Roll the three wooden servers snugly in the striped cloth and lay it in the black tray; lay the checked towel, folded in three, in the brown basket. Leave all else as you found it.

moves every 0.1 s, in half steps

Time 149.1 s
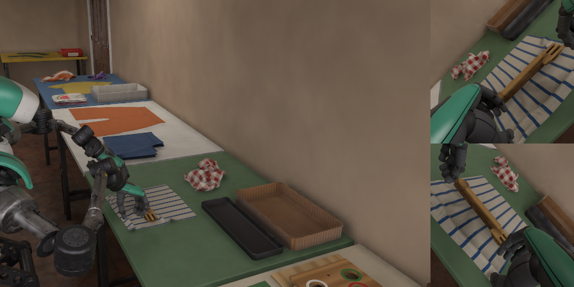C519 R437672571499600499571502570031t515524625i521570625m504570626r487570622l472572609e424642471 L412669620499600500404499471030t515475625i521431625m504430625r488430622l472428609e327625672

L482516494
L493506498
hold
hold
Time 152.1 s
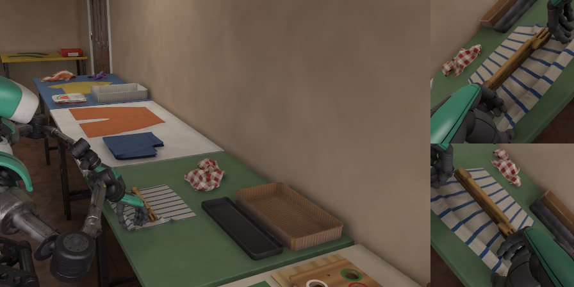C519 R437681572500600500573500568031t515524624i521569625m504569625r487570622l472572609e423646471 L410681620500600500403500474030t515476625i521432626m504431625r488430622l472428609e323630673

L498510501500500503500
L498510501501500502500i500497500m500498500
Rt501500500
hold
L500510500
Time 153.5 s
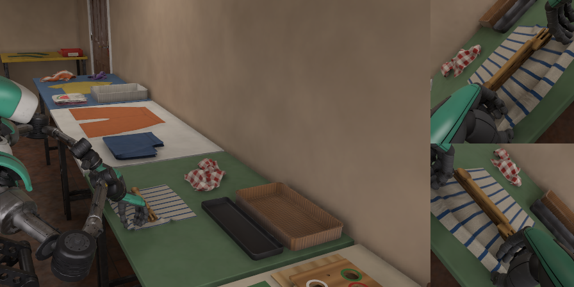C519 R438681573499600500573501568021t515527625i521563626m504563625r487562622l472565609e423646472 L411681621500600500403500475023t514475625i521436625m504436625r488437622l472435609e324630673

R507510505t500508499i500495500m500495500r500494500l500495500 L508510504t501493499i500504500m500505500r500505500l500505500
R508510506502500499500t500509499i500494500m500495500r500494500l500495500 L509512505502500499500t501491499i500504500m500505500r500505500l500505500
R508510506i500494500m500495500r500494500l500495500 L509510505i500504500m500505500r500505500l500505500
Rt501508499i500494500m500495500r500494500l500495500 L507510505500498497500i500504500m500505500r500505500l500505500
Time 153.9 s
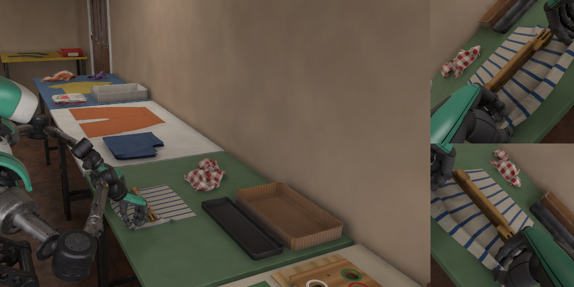C519 R439681574500600500573500568010t514531625i521556626m504556625r487554622l472558609e423646472 L412681621500600500403500475014t515471625i521441625m504443625r488443622l472442609e325630672

R505510503502500499500t501508499i500494500m500495500r500494499l500495500 Lt501492499i500504500m500505500r500505500l500505500
Rt501508499i500494499m500495500r500494499l500495500 L505512503t500492499i500504500m500505500r500505500l501505500
Rt501508500i500493499m500495500l500494500 Lt500492499i500504500m500505500r500505500l501505500
Rt500508500m500495500l500495500 L503510503t500492499i500505500m500505500r500505500l500505500
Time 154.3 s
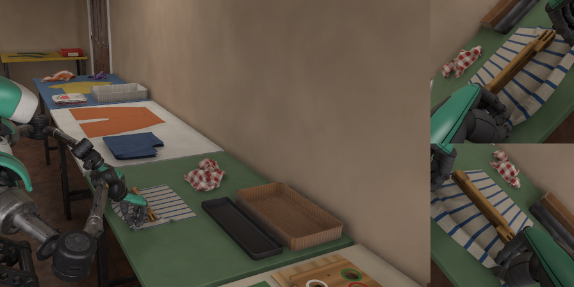C519 R439681574500600501573499568000t515536625i521550625m504550626r487548621l472552610e423646472 L413681621501600500403501474004t514466625i521446625m504449625r488449622l473448609e325631672

Rt500508499m500495499 Lt501492500i500505500m500505500r500505500l500504500
Rt500510499m500497500 Li500505500m500504500
Rt501511497m500498499 L501512502t500492500i500505499
Rt502521493i499491497m501495498 Lt500491499
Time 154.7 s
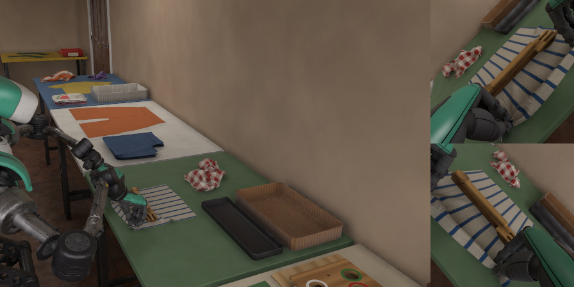C519 R439681574500600501573499568000t514538626i521550626m504549626r487547621l472549609e423646472 L413680621501600500403501474000t515462626i521451625m504452626r488453622l472451609e325631672

Rt503532487i498484493m501491495 Lt500490499
Rt504534486i498483492 Lt501486495i500505498m500504498
Lt503476491i499511496m501506497
Lt504467486i498514493m501508495
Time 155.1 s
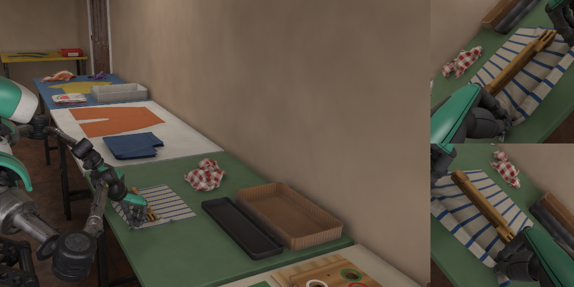C519 R439681574500600501573499568000t514540626i520551626m503548626r487547621l472549609e423646472 L413680621501600500403501474000t514459625i522453625m504453626r488454622l472451609e325631672

hold
Ri499482492
Lt505473488m502506497
Li497515493
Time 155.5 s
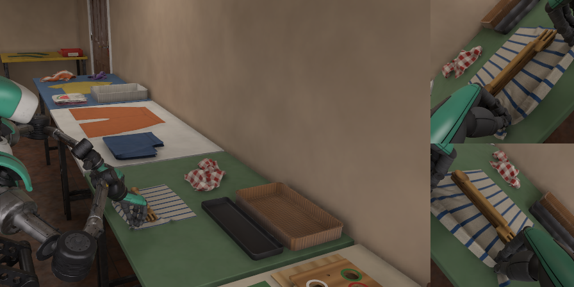C519 R439681574500600501573499568000t514541626i521551626m503548626r487547621l472549609e423646472 L413681621501600500403501474000t514454625i522451625m504454625r488454622l472451609e325631672

R504504502 L503506503
R504496502497502500500 L504496502500502503500
R504486502496502501500 L504488502m500507496
R504480502 L503482500500500503500
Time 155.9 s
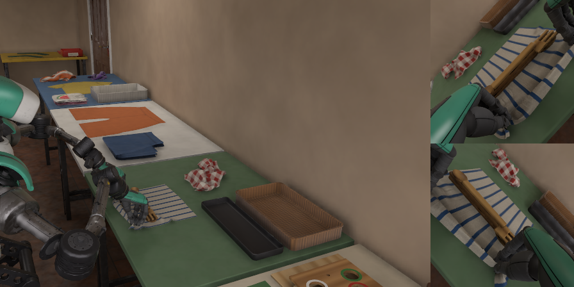C519 R440680574500600499574501567000t514541626i521551626m503548626r487547621l472549609e424646474 L413679622500600500403500475000t514454624i522450626m505453625r488454622l472451609e325630672

R501482502498500501500 L500482500500500503500
R500490500
hold
R500500500
L500500500
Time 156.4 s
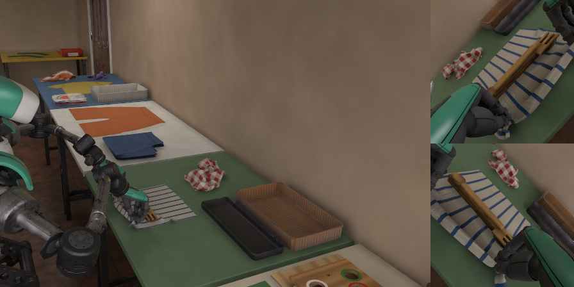C519 R440678574499600499574502567000t514541626i521551626m503548626r487547621l472549609e425646475 L413677622499600500403499475000t514454624i522450626m505453625r488454622l472451609e326629672

hold
R500500500 L501498502
R508500504500500503500 L514486507500500503500
R519498510 L530472514498500504500
R532488517496500508500 L546462524496500508500
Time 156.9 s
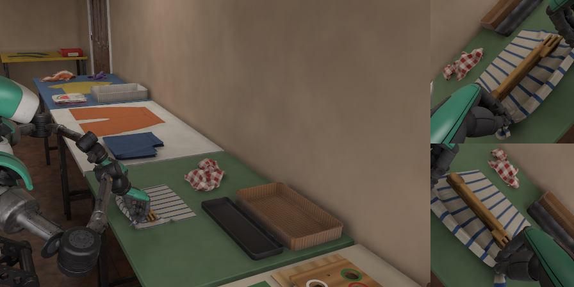C519 R441678575498600498574503568000t514541626i521551626m503548626r487547621l472549609e425646476 L416675623497600499403497475000t514454624i522450626m505453625r488454622l472451609e328628672

R541478521495500512500 L557460531492500512500
R547482526491500518500 L564474533490500516500
R551494528488500520500 L566494533488500520500e560488479
R544500526488500520500 L557510528489500522500
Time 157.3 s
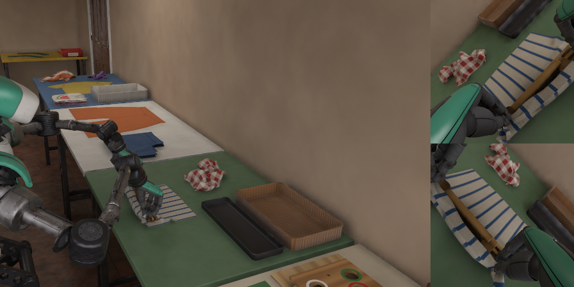C519 R451675580486599492573516567000t514541626i521551626m503548626r487547621l472549609e429645486 L428669629485599493404484476000t514454624i522450626m505453625r488454622l472451609e338626669

R532502517491500518500 L542514523491500518500
R515500509495500509500 L522510511495500509500
R504498502 L505504503
R500498500500500500500
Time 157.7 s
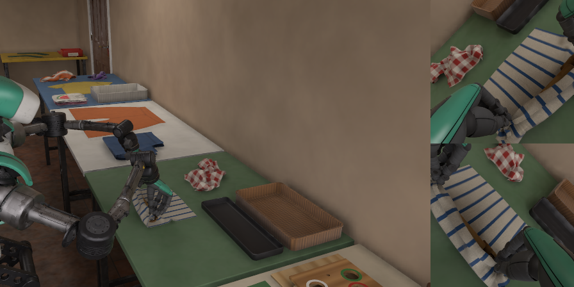C519 R455675582478597488571525566000t514541626i521552626m503548626r487547621l472549609e431644492 L434671632477597488406475477000t514454624i522450626m505453625r488454622l472451609e344626666

hold
R500500500
hold
L500500500
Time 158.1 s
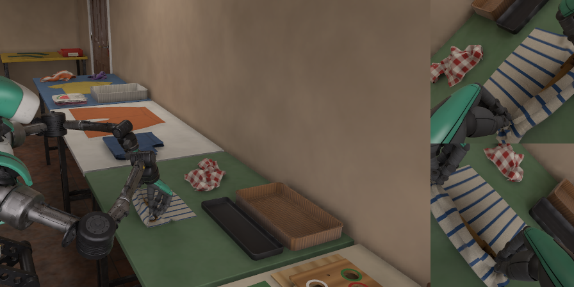C519 R455675582478597488571525566000t514541626i521552626m503548626r487547621l472549609e431644492 L434671632477597488406475477000t514454624i522450626m505453625r488454622l472451609e343626666

R501500502
R511500507 L501500502
R519500510 L504500502
R522500511 L504500502
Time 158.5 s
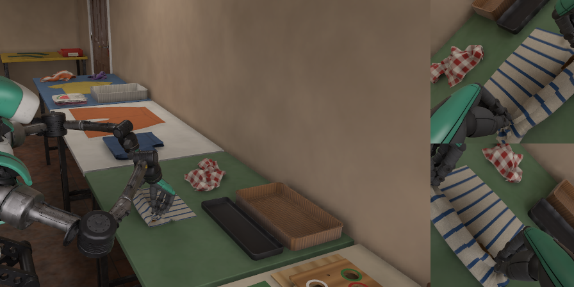C519 R457675584477597488571525566000t514541626i521552626m503548626r487547621l472549609e431644493 L434671632477597488406475476000t514454624i522450626m505453625r488454622l472451609e344626666

R515498509
L500498500
L500498500
R500500500
hold
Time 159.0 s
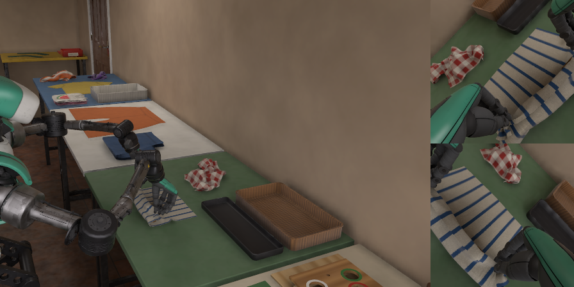C519 R459674584478597488571525566000t514541626i521552626m503548626r487547621l472549609e431644495 L434671633477597488406475477000t514454624i522450626m505453625r488454622l472451609e344626666

Rt503528488i499484493m501493496r500501501l500501500 Lt503478490i497515494m500505497r500498500l500498500
Rt502511495i500497498m501505499r500509501l498509501 Lt502494497i499499500m499495499r500493500l498490501
Rt501488499i501512501m501516500r499519501l499521501 Lt501512500i499483501m499483500r499482501l497481501
Rt502481499i503519499m500518500r500521501l500522500 Lt501523500i497478500m499475500r500480500l500477500
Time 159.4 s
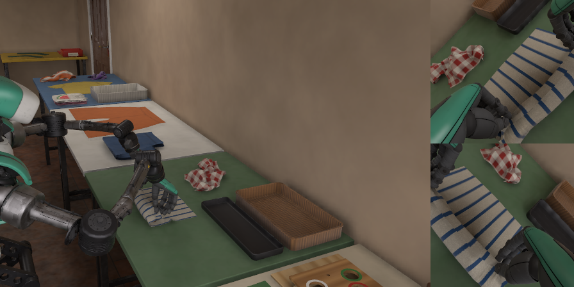C519 R459675584478597488571525566004t514539624i520557626m504558626r487560622l470563611e431644495 L434671633477597488406475477000t515457624i523443627m504444625r487442622l470438610e344626666

Rt502477499i501520499m501519500r501513500l502515499 Lt501523501i499486499m500479502l502485499
Rt500486500i500512499m500511500r501508499l502507499 Lt500517500i499489499m500489500r501492499
Rt500495500i500504500r500505499l501503499 Lr500494500l501497499
Ll500498500
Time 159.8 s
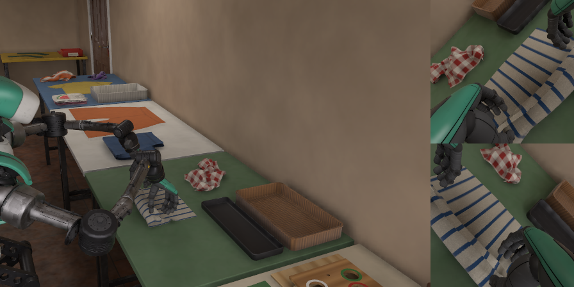C519 R459675584478597488571525566037t515521624i521573625m504572626r488572622l473574609e431644495 L434671633477597488406475477035t515478624i521429625m504428625r488429622l472426609e344626666

hold
hold
hold
hold
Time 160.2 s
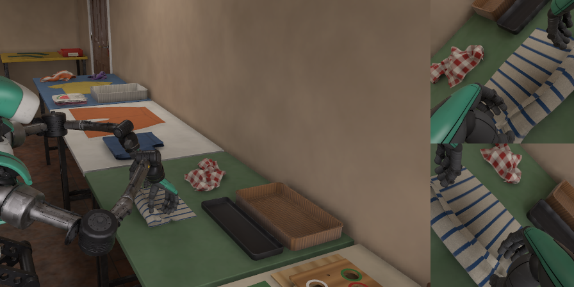C519 R459675584478597488571525566037t515521624i521572625m504572626r487573622l472574609e431644495 L434671633477597488406475476036t515479624i521428625m504428625r487428622l472425609e344626666

hold
hold
R507500502502500499500 L505500503502498499500
R520500509503502495500 L520500512503496495500
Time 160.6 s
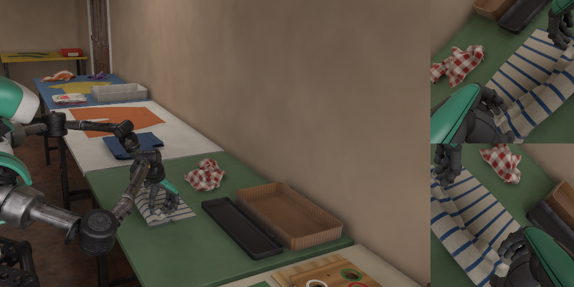C519 R460675585478597489571524566037t515521624i521572625m504572626r487573622l472574609e431644495 L435671633478597489406476476036t515479624i521428625m504428625r487428622l472425609e344626666

R534500516504504489500 L534502519505494491500
R541500521505506488500e503492513 L539502522507494489500
R543498524507506486500 L542502525508494488500
R548490527507506484500 L545498530509494485500
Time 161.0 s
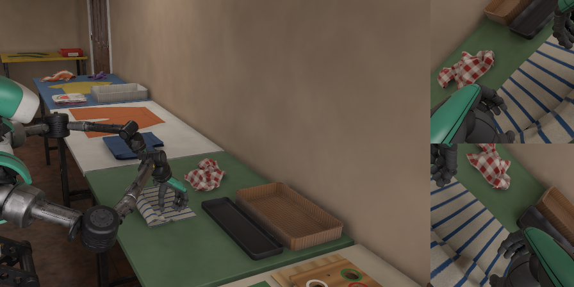C519 R469675589487599493575515564037t515521624i521572625m504572626r487573622l472575609e432643498 L444672638486599493406485471036t515479624i521428625m504428625r487428622l472425609e347626664

R552486532507506484500 L549496535510492484500
R557484538507508484500 L553496539510492484500
R556488540507506486500 L550498539509492485500
R544492531505504491500 L541500531505494491500e517496489
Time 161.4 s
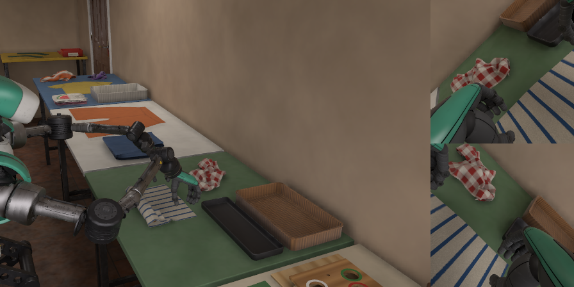C519 R481672597496600498579504561037t515521624i521572625m504572626r487573622l472575609e432641505 L455671646496600498406496465036t515479624i521428625m504428625r487428622l472425609e351627662

R529498520504502492500 L528498521503496495500
L512498508502498496500
hold
L497500500
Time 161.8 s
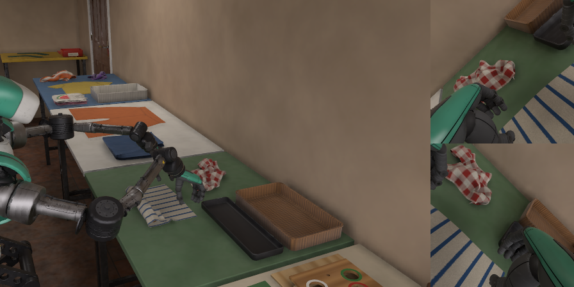C519 R484672599499600499579501561037t515521624i521572625m504572626r487573622l472575609e432641508 L458671648498600499407498464036t515479624i521428625m504428625r487428622l472425609e353626661

hold
R500500500
R500502500 L500502500
R501518502 L501516502
R501534502 L501534502
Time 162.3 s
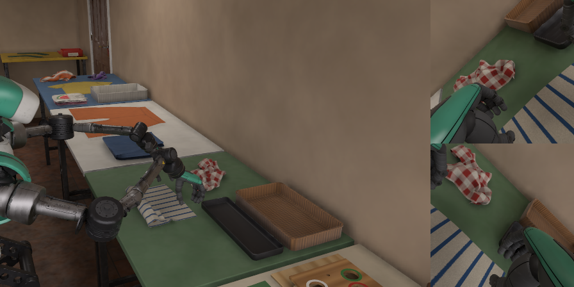C519 R484673599499600499579501561037t515521624i521572625m504572626r487573622l472575609e432642508 L458673648499600499407498464036t515479624i521428625m504428625r487428622l472425609e353627661

R501544502 L503542500
R501538502 L502538499
R500522500 L500524500
R499508498
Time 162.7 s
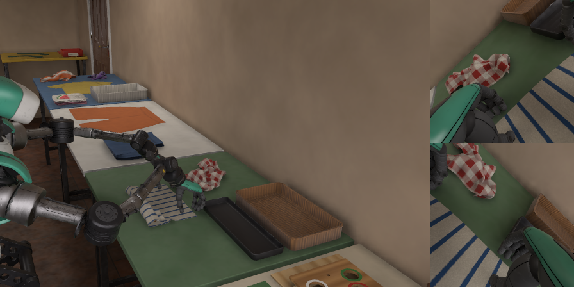C519 R484680599499600499579501561037t515521624i521572625m504572626r487573622l472575609e431645508 L458680649498600499407498464036t515479624i521428625m504428625r487428622l472425609e353630660

hold
hold
hold
R500502500 L500504500
R500506500 L499508498
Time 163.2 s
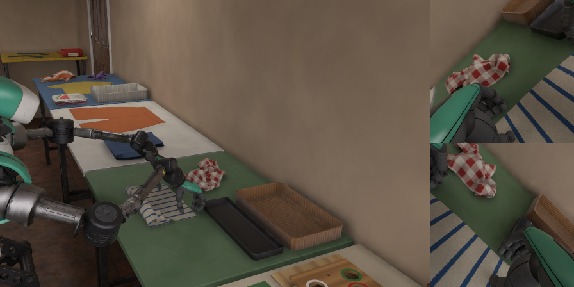C519 R484681599499600499579501561037t515521624i521572625m504572626r487573622l472575609e431645508 L458680649499600499407499464035t515479624i521429625m504428625r487428622l472425609e353630660

R500510500 L499510498
R500512500 L499512498
R500512500 Li500499500
L500512500
hold
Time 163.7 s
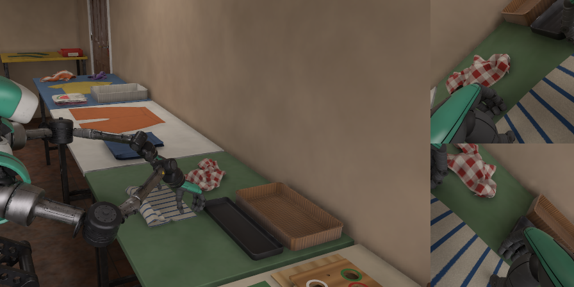C519 R484681599500600500579500561037t515521624i521572625m504572625r487573622l472575609e431645508 L458681649500600500407500463036t515479624i521428625m504428625r487428622l472425609e353631660

hold
R499512498t500505500i500495500m500495500r500495500l500495500 L497512500t500496500i500503500m500504500r500506500l500505500
R495512497 L493512498502502499500
R492512494500502500500t500505500i500495500m500495500r500495500l500495500 L489512496t500496500m500504500r500506500l500505500
R492512494t501505500i500494500m500495500r500495500l500495500 L490512498t500497500i500504500m500504500r500506500l500505500
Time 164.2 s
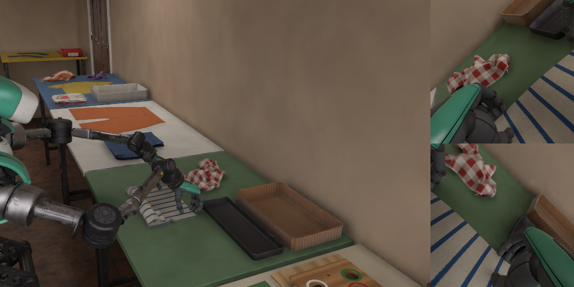C519 R483681598500600500580500560027t514526624i521568625m504567625r487568622l472569609e431646507 L457681648501600500407501464027t515473624i521431625m504432625r487434622l472430609e351631661

R495512494t501504500i500495500m500495500r500495500l500495500 L493512498t500498501i500503501m500504501r500506500l500505500
R496512495t501503500i500494500m500495500r500495500l500495500 L493512498i500504500m500504500r500506500l500506500
R495512494t501504500i500494500m500495500r500495500l500495500 L493512498t500498501i500505500m500505500r500506500l501506500
R493514495i500493499m500495500r500495500l500495500 L493514498t499497501i500507500m500505500r500506500l501506500
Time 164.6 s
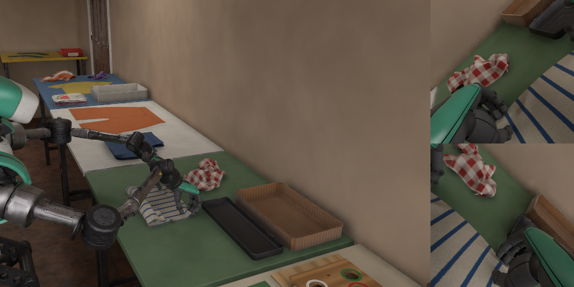C519 R482681598501600501580499560018t515530624i521565626m504561625r487562622l472563609e431646505 L456681648501600500407501464019t515469624i521433626m504437625r487442622l472438609e350631662

R493514495t500504500i500492499m500495500r500495500l500495500 L493514498t500497500i500506500m500505500r500506500l500506500
R493514495t500504500i500492499m500495500r500495500l500495500 L493514498t500497500i500506500m500505500r500506499l500505500
R496512495i500494500m500495500r500495500l500495500 L492514499t500496500i500509499m500505500r500506499l500506500
R496512495t500503501i500494500m500495500r500494500l500495500 L490514498500500503500m500505500r500506500l500506500
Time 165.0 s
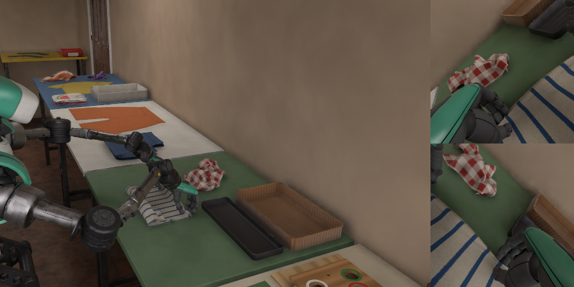C519 R481681597501600501580499560008t515534624i521559626m504555626r487555622l472556609e431646504 L455680647502600500407502464010t515465624i521436627m504443625r487449621l472445610e349631662

R497514497t500504500i500493499m500494499r500494500l501495500 Lt500496500i500510499m500505500r500505500l500506500
Rt500505500i500491499m500494500r500494500l501495500 Lt499496500i500508499m500505500l500505500
Rt500506500i500491499m500495500r500494500l500495500 Lt500496500i500507499m500505500
Ri500493498m500496500l500496500 Lt500496500i500508499m500505500
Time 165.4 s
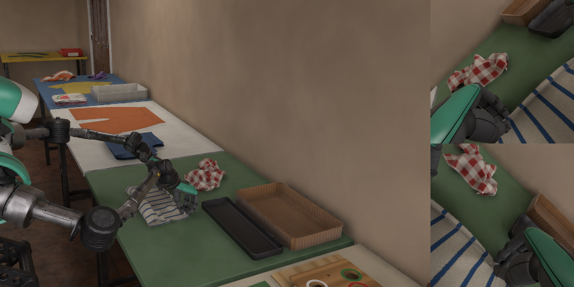C519 R481681597500600501580499560000t515538625i522551626m504549626r487548622l472550609e431647504 L454680647502600500407502464000t515460624i521446625m504450625r487453621l472450610e349631663

R502512499t500506500 Lt500495500i500506500m500505500
R502514499t501510496i499493497m501496498 L501514502t500498500i500506499
Rt502521492i498488495m501493497 Lm500501499
Rt503530486i497483492m501491495 Lt501488496i499507497m501504498
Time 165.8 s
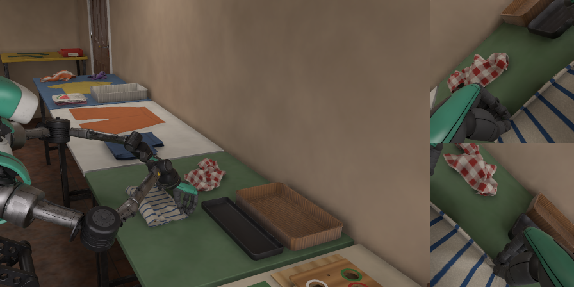C519 R481681597500600500580500560000t515538625i521549625m504548626r487546622l472549609e431646504 L454680647501600500407501464000t515461625i522448626m503451626r487453621l472451610e349631662

Rt503530487i498484493 Lt502478492i498512496m501506497
Lt503471487i498516493m501509496
hold
hold
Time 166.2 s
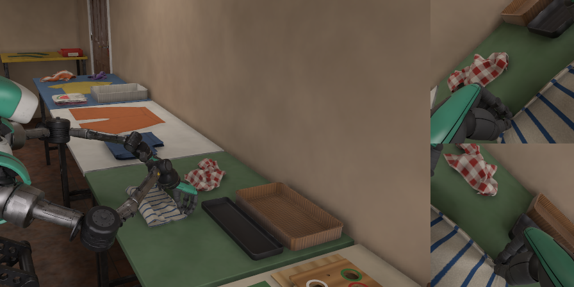C519 R481681597500600500580500560000t514539625i520550625m502547625r487546622l472549609e431646504 L454680647501600500407501464000t517459625i526448626m503454625r487453621l472451610e349631663

hold
hold
Li493515494
R503510497498500501500 L500510500
R503500497 L500500500501500504500
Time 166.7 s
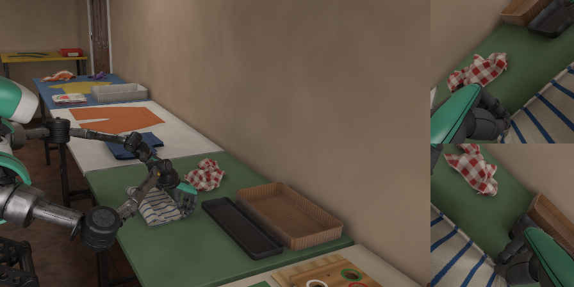C519 R481681597500600500580500560000t514539625i520550625m502547625r487546622l472549609e431646504 L454680647501600500407501464000t516458624i520446627m503454625r487453621l472451610e349631663

R500490497497500503500 L498492501499498506500i498518493
R500484497 L500484500
R499482498498498501500 L498482501500500503500
L497488500
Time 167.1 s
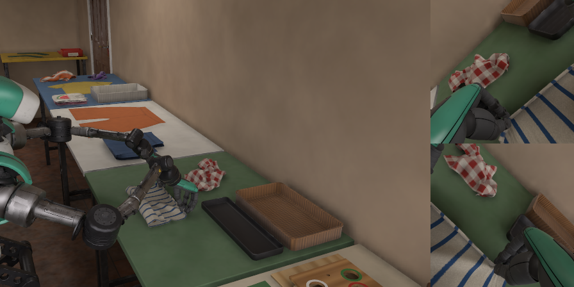C519 R481678597498600499579502561000t514539625i520550625m502547625r487546622l472549609e431645505 L454678647498600500407498464000t517458625i520446627m503454625r487453621l472451610e350630662

hold
hold
hold
R493478495 L489478496
